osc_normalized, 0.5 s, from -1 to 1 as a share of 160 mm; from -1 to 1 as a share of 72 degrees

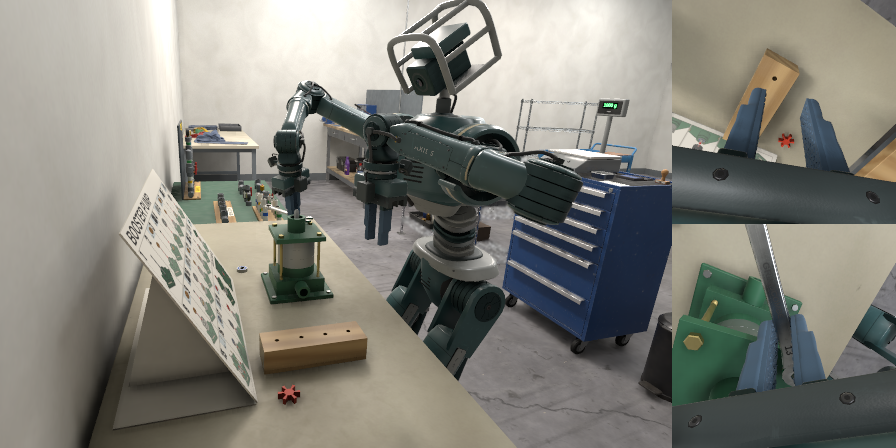R 394 -137 193, -12 -17 -98, -78 -59 20, 13. L 310 271 252, -1 0 -100, -29 96 0, 31. Base. Camera 638 1021 523, -29 -91 -29, -95 29 4

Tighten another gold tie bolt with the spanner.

[-0.007, -0.008, -0.028, 0.000, 0.000, 0.000, 0.99, 0.000, 0.000, 0.000, 0.000, 0.000, 0.000, 0.44, 0.000, 0.000, 0.000]
